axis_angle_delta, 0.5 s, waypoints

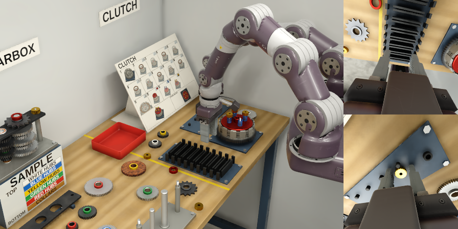R 555 -356 20, 0 0 -100, -61 -79 0, 36. L 427 14 135, -1 0 -100, -14 -99 0, 45. Base. Camera -35 1343 1019, 36 -79 -50, -91 -41 0

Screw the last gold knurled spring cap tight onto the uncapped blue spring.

right position: 0.1 0.0 1.0; rotation: -0.08 -0.08 -0.99 0.6; gripper: 0.0
left position: 0.0 0.0 0.0; rotation: -0.19 -0.60 -0.78 0.6
base: 0.0 0.0 0.0
